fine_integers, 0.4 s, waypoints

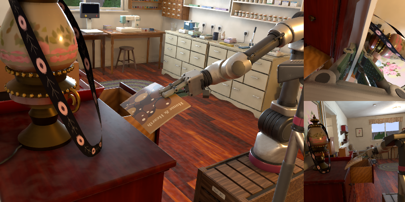R 408 437 1218, 19 92 -33, 0 34 94, 7. Camera -382 1047 1579, 76 -53 -36, -55 -83 6
40781,43734,121787,1623,24343,17159,679

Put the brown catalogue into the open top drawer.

57012,40541,122223,1300,26758,13475,72
